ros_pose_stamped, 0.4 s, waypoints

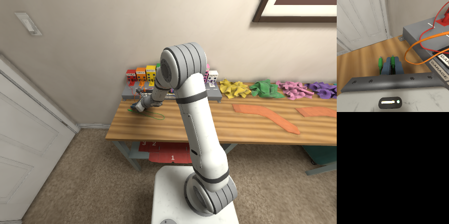R 535 404 15, 29 79 -54, 94 -34 0, 11. Base. Camera 1 151 578, 65 1 -76, 2 -100 0
pose: {position: {x: 0.5347, y: 0.4040, z: 0.0149}, orientation: {x: -0.719, y: -0.504, z: -0.392, w: 0.274}}
gripper: {position: 0.0107}
base: {forward: 0.0000, left: 0.0000, turn_left: 0.000}

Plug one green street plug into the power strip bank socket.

pose: {position: {x: 0.5595, y: 0.3765, z: 0.0818}, orientation: {x: -0.623, y: -0.626, z: -0.370, w: 0.290}}
gripper: {position: 0.0003}
base: {forward: -0.0001, left: -0.0001, turn_left: 0.001}
